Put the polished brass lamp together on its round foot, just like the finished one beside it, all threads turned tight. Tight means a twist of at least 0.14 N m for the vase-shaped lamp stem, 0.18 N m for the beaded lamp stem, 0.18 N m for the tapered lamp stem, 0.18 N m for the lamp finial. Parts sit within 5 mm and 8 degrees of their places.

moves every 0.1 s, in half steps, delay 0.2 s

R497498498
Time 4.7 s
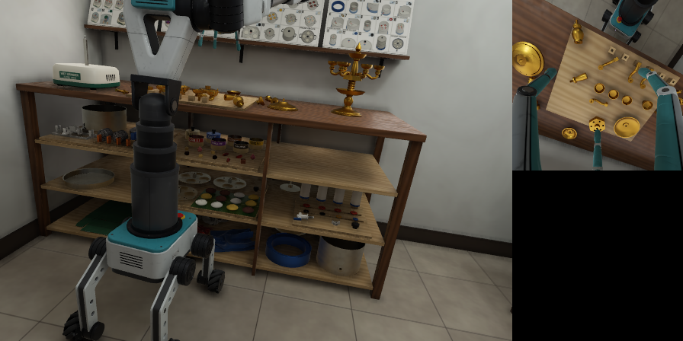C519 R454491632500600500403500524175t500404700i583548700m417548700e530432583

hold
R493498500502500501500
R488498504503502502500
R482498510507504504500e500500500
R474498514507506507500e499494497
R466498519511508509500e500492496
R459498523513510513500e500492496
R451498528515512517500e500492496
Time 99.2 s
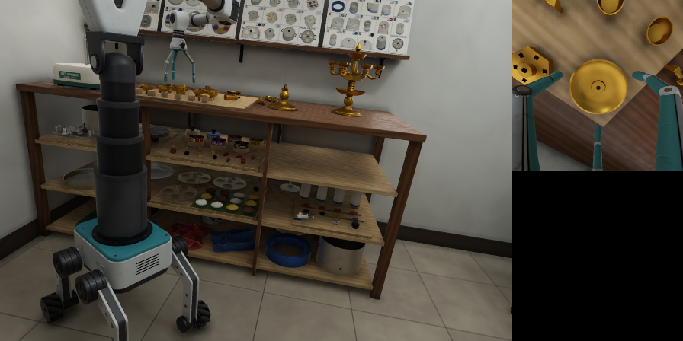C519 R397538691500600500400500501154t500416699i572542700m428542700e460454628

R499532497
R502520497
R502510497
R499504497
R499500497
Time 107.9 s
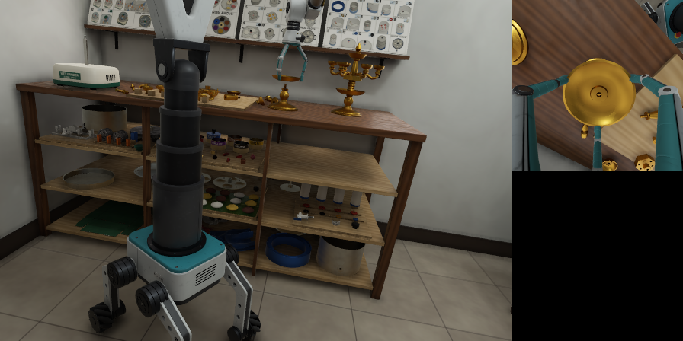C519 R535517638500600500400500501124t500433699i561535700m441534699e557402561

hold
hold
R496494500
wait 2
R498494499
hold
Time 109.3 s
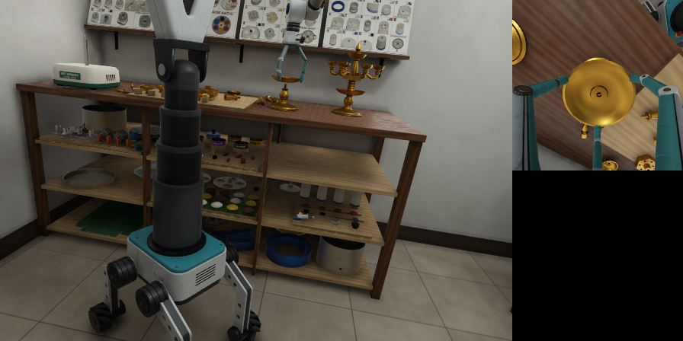C519 R535519639499600500400499501124t500433699i561535700m441534699e557403561

R497506498
R497506498
R498506499
R498506499
R499506497
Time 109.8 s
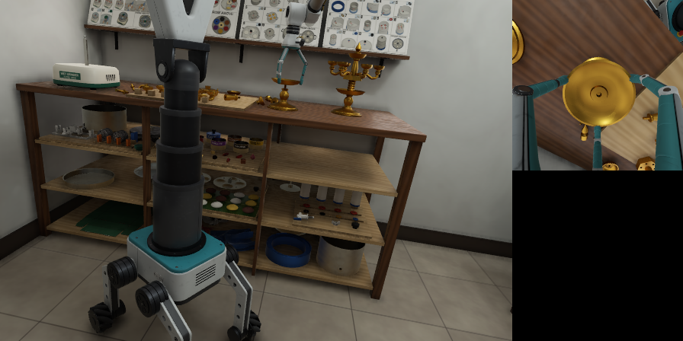C519 R535522639500600500400500501124t500433699i561535700m441534699e557404562

R498508496
R497508498
R497508498
R498508499
R499504497
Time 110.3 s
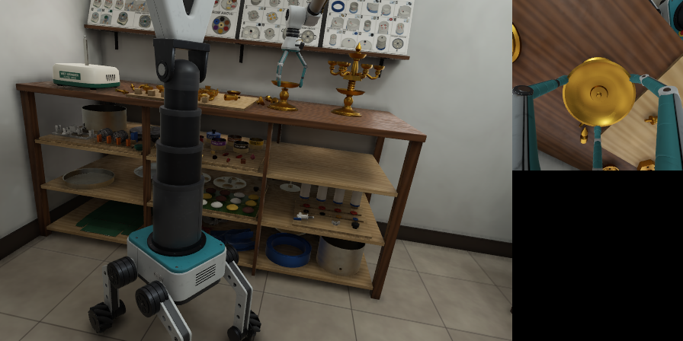C519 R535524639499600500400499501124t500433699i561535700m441534699e557405564

R498500499i474481500m526481500
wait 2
R498498499t500513501i485490501m515489501
Rt500501500i499499500m501499500
Rt500499500i501500500m499500500
Rt500499500i501501500m499501500
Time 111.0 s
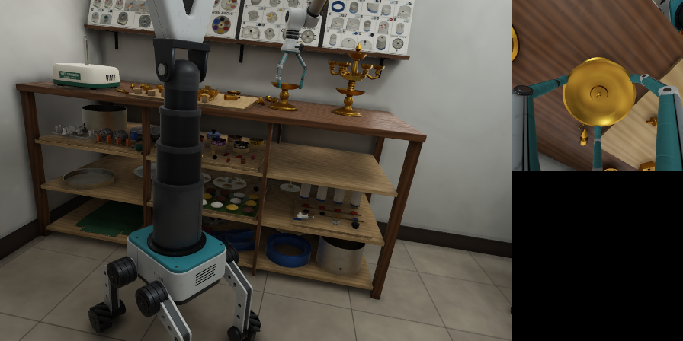C519 R535526639500600500400500501126t500432699i562535700m441534699e557405564

Rt500499500i501501500m499501500
Rt500498500i501501500m498501500
Rt500491500i506504500m492504500
Rt500486500i512507500m488506500
Ri510506500
Rt500495500i504502500m495503500
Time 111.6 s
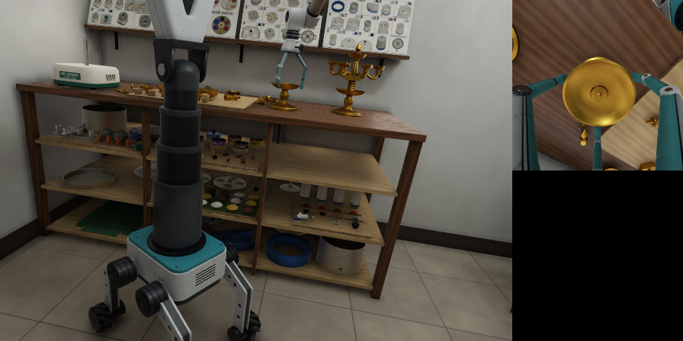C519 R535526639500600500400500501146t500421699i570541700m432539699e557406564

Ri498499500
hold
R497494498i498499500
R497488498
R497480498
R499468497e503502495
R499456497e504498491
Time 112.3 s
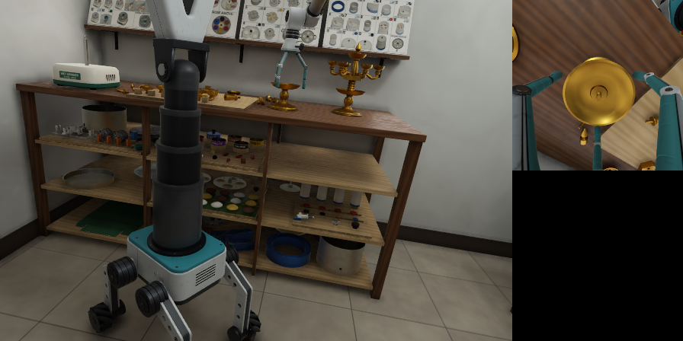C519 R535524639499600500400499501155t500416699i572542700m427542699e557405564

R499444497e501492487
R498446499e499490490
R497464498
hold
hold
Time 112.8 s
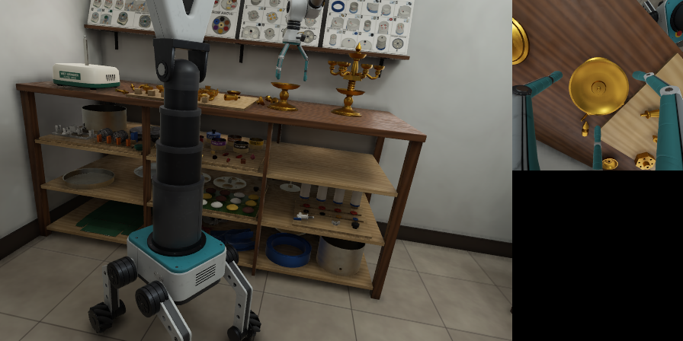C519 R535515639500600500400500501155t500416699i572542700m427542699e557402560

hold
R498496499
hold
R500496500
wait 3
R494490520498490499500t500506500i496497500m505497500
R490488546497476501500t500512500i491495500m510494500
R484506577491444503500t500513500i490494500m511494500
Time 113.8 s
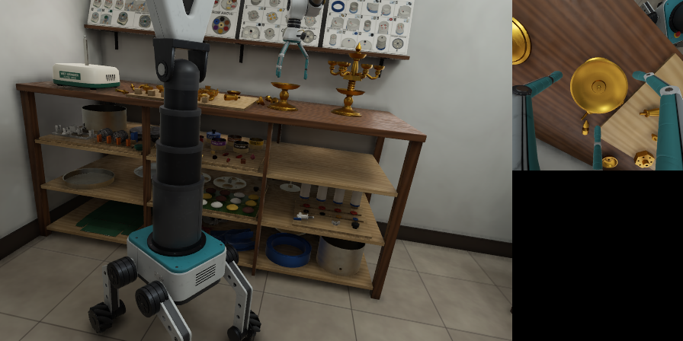C519 R535514640500600500400500500153t500417699i572541700m428542699e557402561

R479534599487414506500t500513500i490494500m511494500
R477550606485394509500t500513500i490494500m511494500e461596634
R477556606485388509500t500513500i490494500m511494500e448600633
R476558604487390513500t500513500i489494500m511494500e434600629
R476562596489400514500t500513500i489494500m511494500e420596625
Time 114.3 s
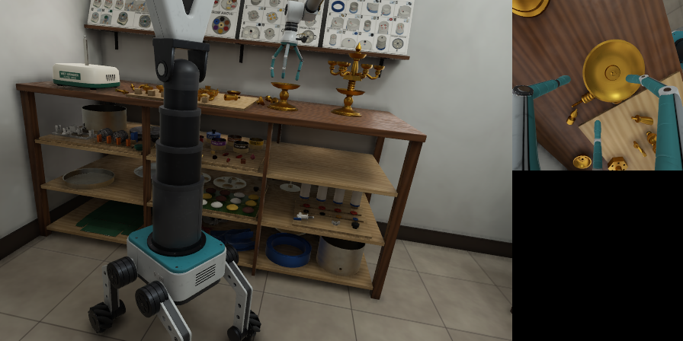C519 R532520659497599489418491443111t500440699i555532699m446531699e552417583

R481564566494430510500t500513500i489494500m511494500e433578593
R487558535497462505500t500512500i500498500m511494500
R496544514t500505500i501490502m510494500
Rt500504500i500486503m504497500
Rt500501500i497484504m500499500
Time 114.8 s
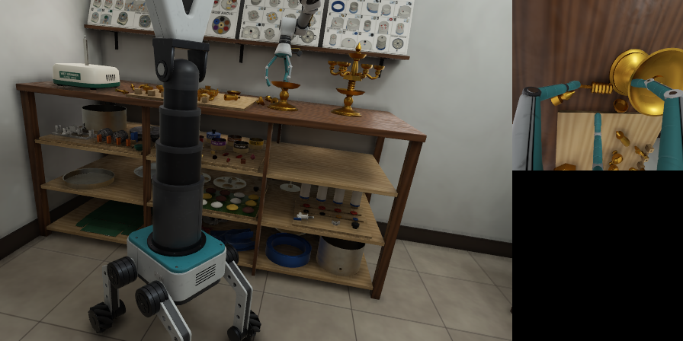C519 R529531671497598478454480413097t500458699i562550695m463522699e540431602

Rt500506499i488479505m505497499
Rt500507499i485477506m508496499
Rm507496499
Rt500502500
hold
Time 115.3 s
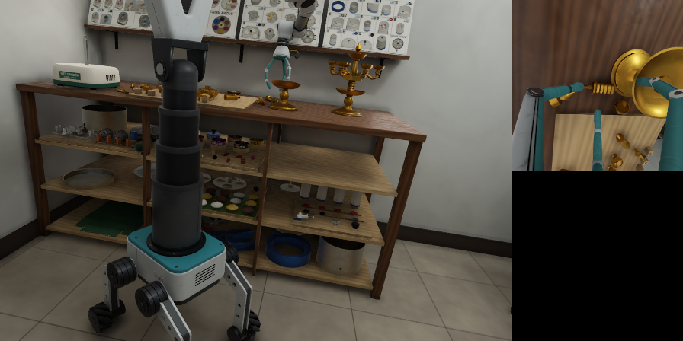C519 R528532671499597476454478414088t500466698i564552695m471517698e538433604

hold
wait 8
R491500492513492501500
R475488484514484497500
R454490475513468487500
R436500473510454478500
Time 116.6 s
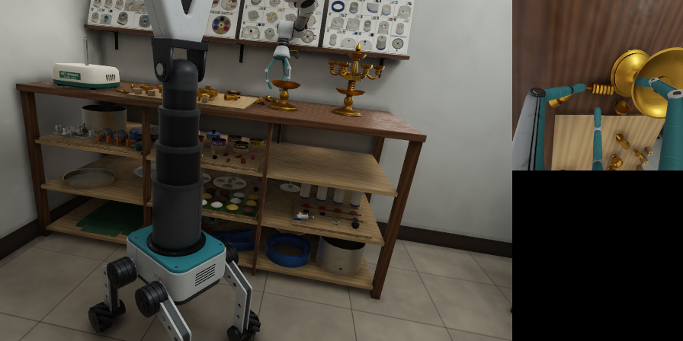C519 R527531670501597477456480412085t500466698i564547697m471517698e539431602

R426510474503444469500
R427516477497440465500
R427522477492440464500
R430528476488444466500
R449534479492460476500i484485502
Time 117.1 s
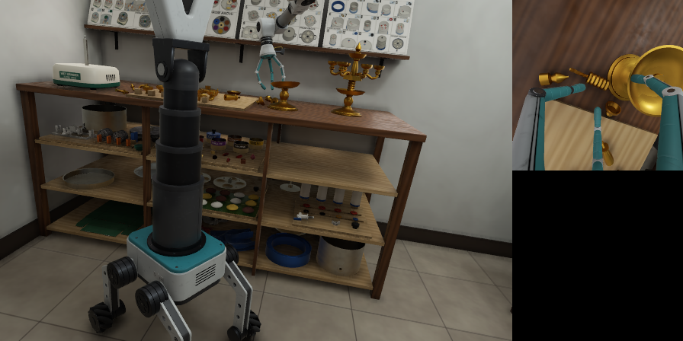C519 R516533665531593481489484402085t500466698i566544698m471517698e535432606

R472538484494476487500
R491528492
R495520497
Rt500501500i476481504m501499500
Rt500502500i473479505m503498500
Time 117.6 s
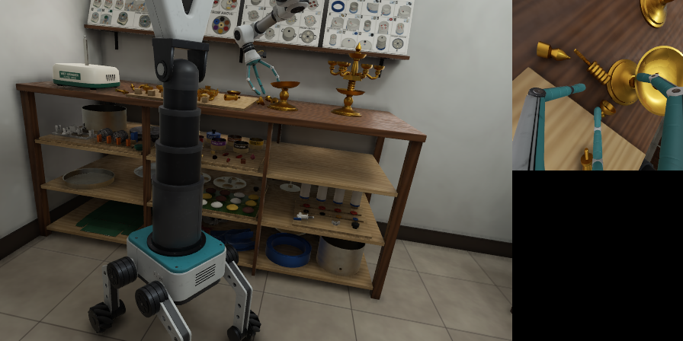C519 R511538662546587483504478402091t500466698i574548696m471517698e530438611

R496506502504498505500t500503499i471478505m504498499
Rt500504499i469477505m505497499
Rt500504499i468476505m505497499
Rt500504500i467475505m505497499
Rt500503500i465474505m505497499
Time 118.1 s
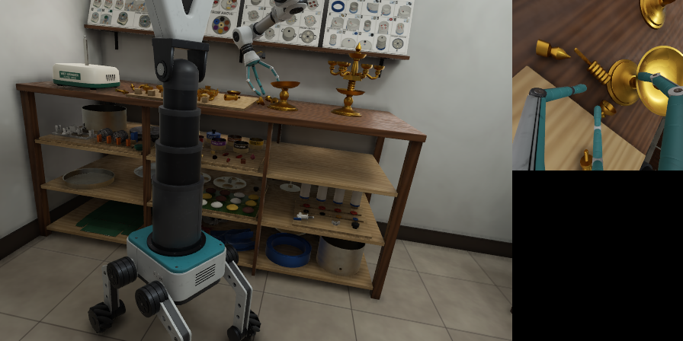C519 R511538662547587483504478402084t500470697i574548695m476513697e529438611

R498516499503498507500t500503499i464474504m504498498
R508536495500498507500t500503499i462473504m504498499
R515554491499498509500t500504499i461472504m504498499
R517564492498498511500t500504499i459471504m505497499
R522564492500498512500i458471505m503498499
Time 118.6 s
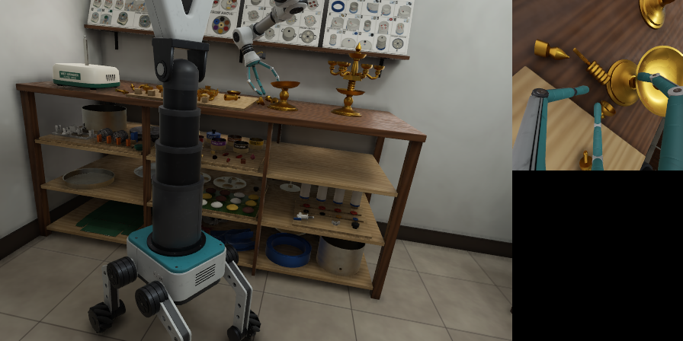C519 R513540661548586481503477403077t500475696i576549694m483510695e529439612

R532558499t500509499i447467505m509495498
R539548506t500504500i451470507m502499500
R541540510t500496502i458472509m493504503
R544538509t500491503i461471509m488507504
R548536507t500493502
